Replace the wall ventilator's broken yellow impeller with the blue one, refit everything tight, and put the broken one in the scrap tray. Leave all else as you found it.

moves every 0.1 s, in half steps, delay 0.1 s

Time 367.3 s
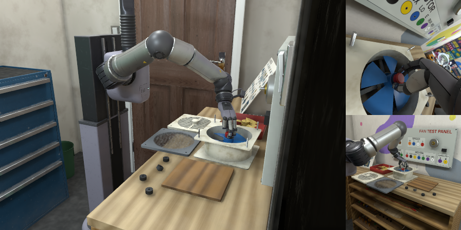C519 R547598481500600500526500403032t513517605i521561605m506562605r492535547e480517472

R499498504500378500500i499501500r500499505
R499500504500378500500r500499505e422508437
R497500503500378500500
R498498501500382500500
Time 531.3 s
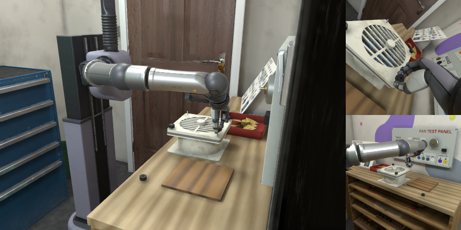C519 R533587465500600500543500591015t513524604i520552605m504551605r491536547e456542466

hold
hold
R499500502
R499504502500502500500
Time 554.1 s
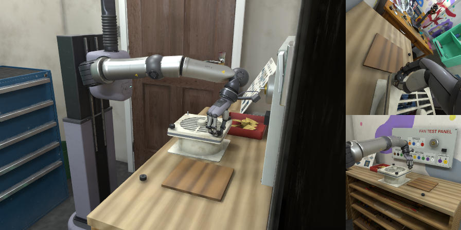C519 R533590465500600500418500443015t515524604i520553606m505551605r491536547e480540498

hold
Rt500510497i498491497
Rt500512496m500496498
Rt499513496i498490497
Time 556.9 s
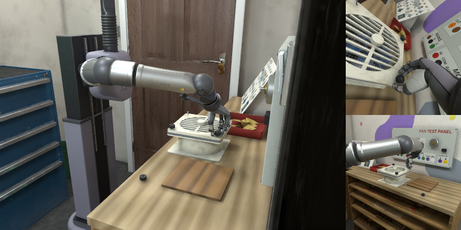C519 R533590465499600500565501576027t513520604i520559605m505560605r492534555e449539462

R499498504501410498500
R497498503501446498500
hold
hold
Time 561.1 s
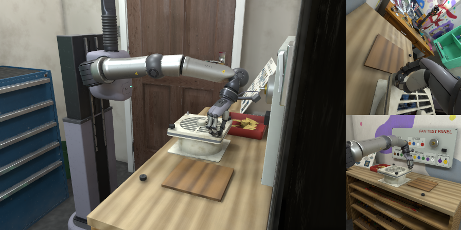C519 R533590464500600500418500443015t512526604i520553605m505553606r492536547e480540499

hold
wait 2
R497496503
hold
hold
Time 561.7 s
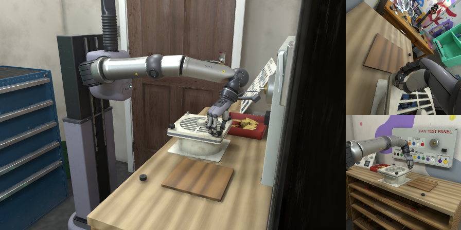C519 R533590464500600500418500443015t513525604i520553605m505552606r492536547e480539499

hold
R497496503500492500500t501509498i499496499m500495498
R497496503500478500500t500503499i500499499m500499499
R497496503500448500500t500499500i500501500m500501500e471426471
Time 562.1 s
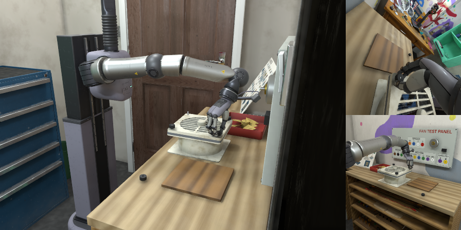C519 R533590464500600500420500440015t513525604i520553605m505552606r492536547e479536498

R499496504500420500500t500498500i500502500m500503500
R499496504500394500500t499497500i500503500m500504500
R497496503500380500500t499496500i500504500m500506500e431406458
R497498503500372500500t499496500i500504500r500499504
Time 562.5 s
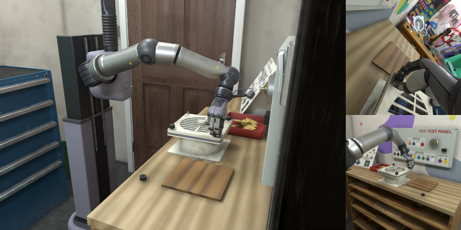C519 R533590464500600500459500409021t513522604i520556605m505556606r492536547e469519491

R498500506502368501500t500498500r500498506
R498500506502368501500r500498507e414460435
R498500506502368501500m501500500
R498500506502370501500r500500503
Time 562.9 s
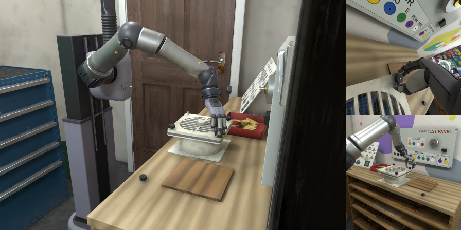C519 R533590464500600500538500408027t513520604i520559605m505560606r492534553e454510480

R499500504500370500500e419526419
R499498504501378498500
R499498502501390498500r500500501
R500498500501400498500
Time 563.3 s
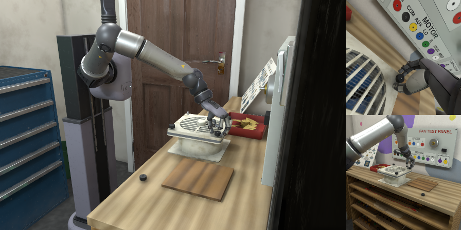C519 R533590465499600501592501462027t513520604i520559605m506560606r492534555e442517467

R500498500499402498500
R500498500498400499500
R498498499498394499500
R500498500500384500500
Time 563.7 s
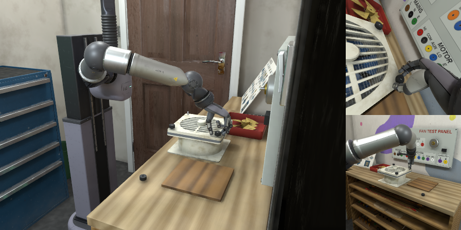C519 R533590465499600500598501521027t513520604i520559605m506560606r492534556e439531460

R499498502501376498500
R501498504502378499500
R501498504502388499500
R498498506501408498500
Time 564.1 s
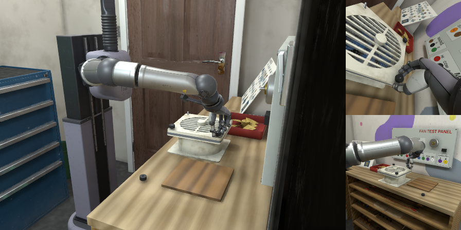C519 R533590464499600500558501581027t513520604i520559605m506560606r492534556e454541466

R496498505501444498500
hold
hold
hold
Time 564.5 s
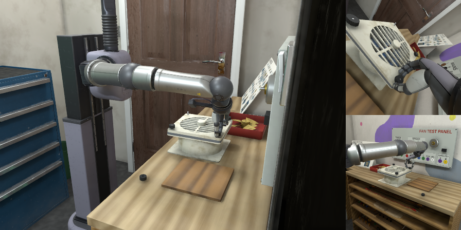C519 R533590465500600501529499596027t513520604i520559605m506560606r492534556e462543471

hold
hold
hold
R500498500
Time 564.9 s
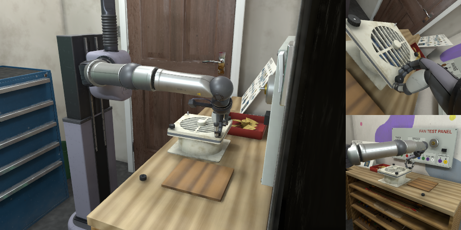C519 R533590465500600500529500596027t513520604i520559605m506560606r492534556e462543471

R502500501
R501500502
hold
hold
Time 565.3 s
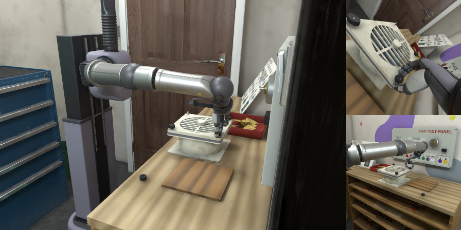C519 R533590464500600500529500596027t513520604i520559605m506560606r492534556e463544472

hold
Rt500505500i500495500m500494500
R499498502500502500500
R499498502500504500500i500495500m500494500
R499498502500510500500t500499500i500495500m500495500
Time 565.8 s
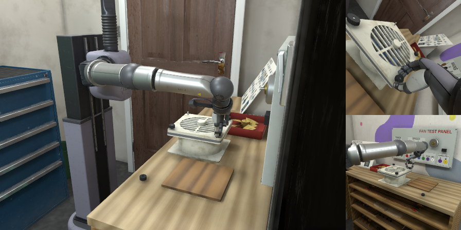C519 R533590464500600500530500595019t513523605i520555605m506554606r492534556e462544472

R499498502498536499500t500504499i500498499m500498499e451492459
R499498504498568499500t501509498i499497499m499497498r500500498
R498496501498596499500t501511497
R497496503501612498500t501511497i499496499m500495498r500500497
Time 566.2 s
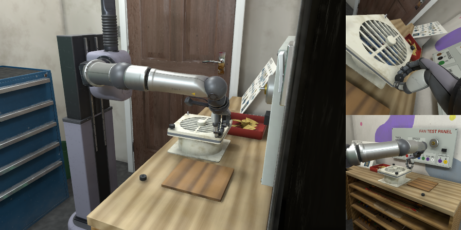C519 R533590464499600499561501579016t512525604i520553605m505553605r492534554e451540463

R498496506501616498500i499494498
R500496506501614496500t501510498i499493498m500493498r500500498e439440487
R500496506503606497500t502512497i499492498m499493497r500500498
R500496506503600497500i499493498r500500498
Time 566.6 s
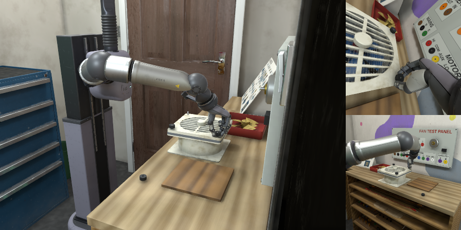C519 R533590464499600499598501521015t512525604i520552605m505552605r492534552e439530460

R500496506502594499500r500500498e513414541
R498496506500592500500t503513496r500500498
R499496504500596500500e544424566
R499496504500604500500r500501498
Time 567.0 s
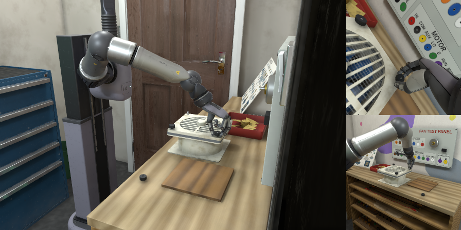C519 R533590464499600500593501464015t511526604i520552605m505553605r492534549e443515469

R501496504498612499500
R501496504498620499500e574476579
R501496502498624499500
R501496502498626499500r500501499
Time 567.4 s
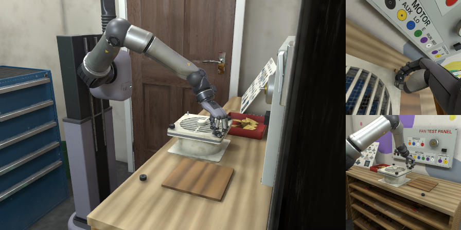C519 R533590464500600501547501412015t512525604i520553605m505553605r492535548e455509482

R501496504498624501500e580536562
R501496504498624501500
R499496504500624500500
R499496504500624500500
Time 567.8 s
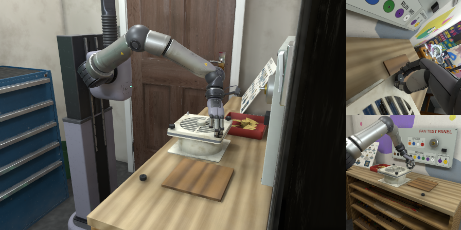C519 R533590464500600500473500404015t511525604i520552605m505552605r492536547e469517492

R498496506500610500500
R500496506500590500500
R500496508502570501500t507513496r500501500
R498498508502544501500
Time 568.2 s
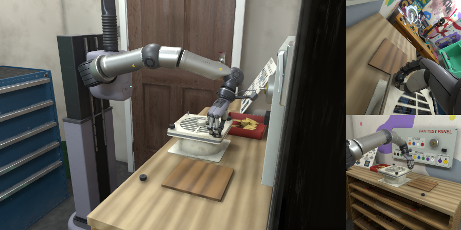C519 R533590464500600499423500436015t510525604i520552605m505553605r492536547e479535498

hold
hold
hold
Rt506511497m500492497
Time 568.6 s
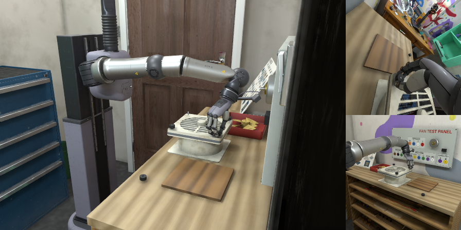C519 R533590464500600500418500443014t511526604i520552605m505553605r492537547e480540500

R498498506502490501500t503505499i499497499m500496499
R498498506502476501500t500499500i500501500m500501500
R498496506500448500500t500498500i500502500m500502500e470418473
R498498506500422500500t500497500i500503500m500503500
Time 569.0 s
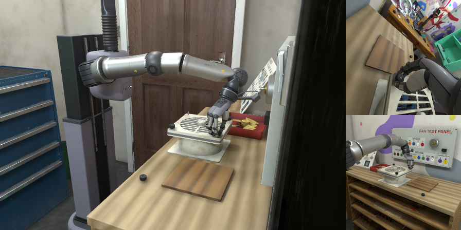C519 R533590464500600500427500432018t511524604i521554605m505555606r492537547e478533498

R498498506500396500500t500496500i500503500m500504500
R497498503502382501500e434402463
R497498503502374501500t500498500i500502500r500499501
R496498505502378501500t501499500i500502500r500499504
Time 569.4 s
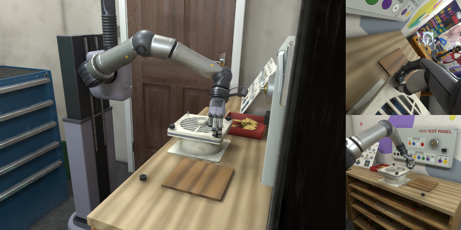C519 R533590464500600500487500401024t511521604i521557605m505559606r492536547e467515491

R498500508500412500500i499502500e444462462
R498500508500454500500t501499501r500499505e470486475
Rr500499504e489498489
Rr500499504
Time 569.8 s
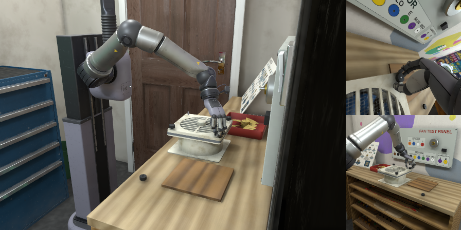C519 R533590465500600500526500403026t512520604i520559605m505559606r492535553e460510486

hold
Rt501504500i500497500m500496500r500499502
R500498500500502500500t501506500i500496500m500494500
R500496500500504500500t501506500i500496500
Rt500505500i500495500m500500499
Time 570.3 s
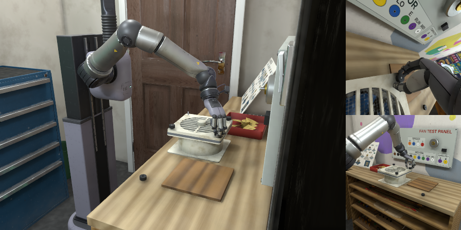C519 R533590464500600500526500403020t513524605i520556605m505556606r492534556e460510486

R499496502500508500500t500501500i500495500
R499496502500536500500t500504499i500499500m500496499
R499498502500572500500t501510497i499497499m500493499r500500498
R499498502500598500500t501509497i499498499m500494499
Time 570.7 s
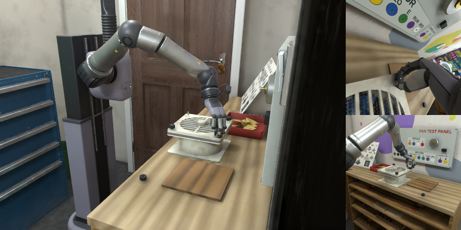C519 R533590464500600500512500401017t512525605i520554606m505555605r492533556e463512489

R499498504498608499500t502510497i499497499m500495498r500500497e562564538
R497498503498608499500t504512496i499496498m500494497
R497498503500604500500m500493497r500500498
R499498502500590500500t505512497r500500498
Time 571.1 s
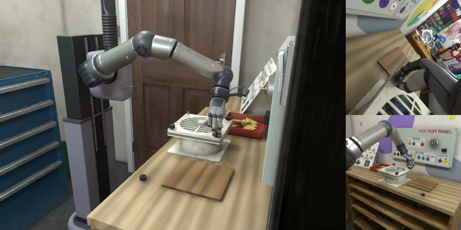C519 R533590464500600500449500414015t510527604i520553605m505554605r492534553e474525495

R499498504500574500500t506513496i499495498m500492497r500500498
R497498503500548500500t507515496i499494499m499491497r500500498
Rt508516494i499493498m499490496r500500498
Rr500500498
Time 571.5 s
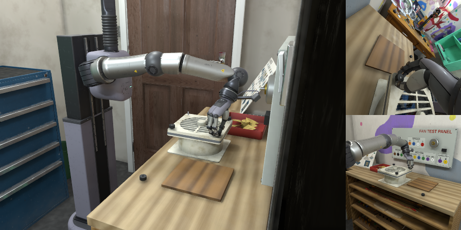C519 R533590464500600501419500442014t509527604i520553605m505554605r492534550e480540499

R497496503t509516495r500501498
hold
Rt507512496i498494498m500493497
Rt502505499i499497499m500498499
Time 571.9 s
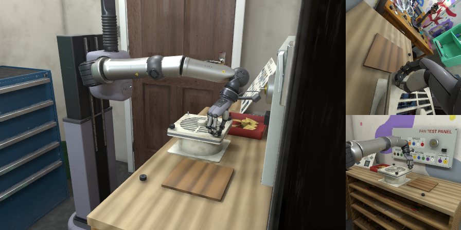C519 R533590464500600501418500443014t511527604i521554605m505553605r492534548e480540500

R498496501498502499500t499500500i500501500m500501500r500499501
R499492502t499498500i500502500m500502500
R499486502500500500500t500497500i500503500m500503500
R499478502t501496500i500504500m500504500
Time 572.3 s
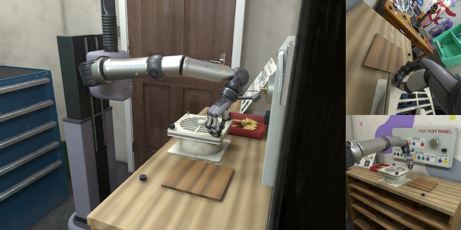C519 R533589464500600500418500443018t509525604i521556605m505555605r492534549e480541500

R498472499500498500500t502493500i500506500m500507500r500500503
R493474494500484500500i499504500m500505500r500500504
R487482486500468500500t502495500r500500504
R479488478500452500500r500500504e454400458
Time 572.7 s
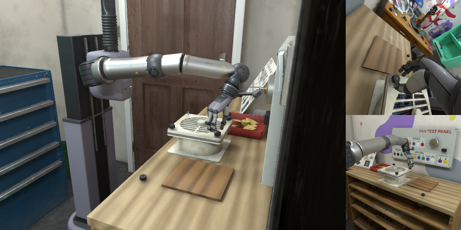C519 R533585463500600500421500439030t511519604i521562605m505562605r492533552e478533498

R473492470500438500500
R469494462500424500500
R465496455500410500500
R460496449500400500500e403422440
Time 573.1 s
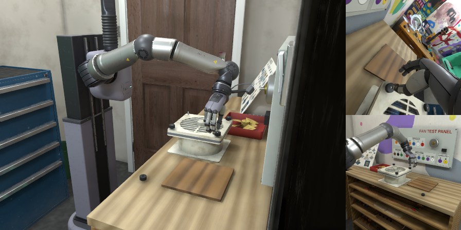C519 R528584457500600500451500413032t512517604i520562605m505562605r492533555e466516490

R456498448502394501500e391438430
R456500448502392501500e384458426
R458500449502390501500e380480425
R458500451500392500500e376502422
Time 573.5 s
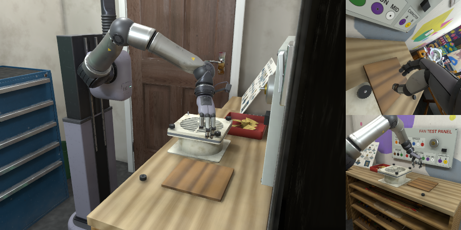C519 R521584447499600500515500401032t512517604i520562605m505562605r492533555e446507477

R458500451501394498500
R457500455501396498500
R457498459500400500500
R453498466498406499500e395584438
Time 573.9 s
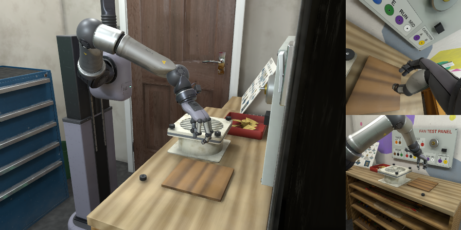C519 R513584438500600501572501431032t512517604i520562605m505562605r492533555e425513464

R445498472498410499500e399596447
R431498479498414499500e404602459
R412498488500422500500
R400502495500432500500
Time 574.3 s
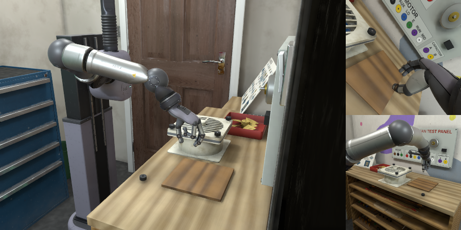C519 R503584433500600500598500478032t512517604i520562605m505562605r492533555e407531456

R396512502500448500500
R398526503500462500500e421638507
R406546503499478502500e433630519
R413566499e440608529
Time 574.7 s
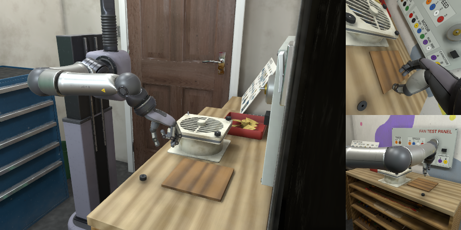C519 R485587433501600501600499509032t512517604i520562605m505562605r492533555e392554457

R426588498497496503500e447586533
R444592499e460566530
R468574502
R487546501
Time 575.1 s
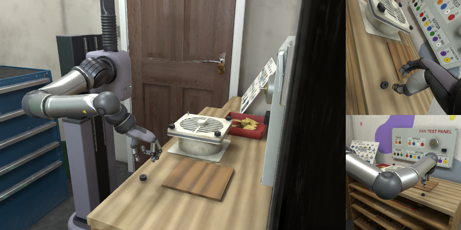C519 R472602432501600500599499512032t512517604i520562605m505562605r492533555e384567462

R499522502
R501510502
hold
hold
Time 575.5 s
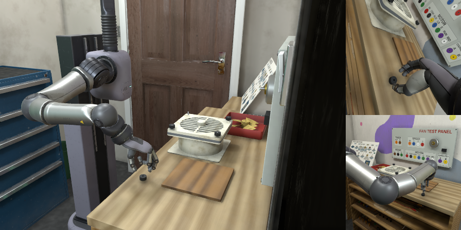C519 R471606432500600500599500512032t512517604i520562605m505562605r492533555e384567462

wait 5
R502500501
hold
hold
hold
R501522502
R502542501
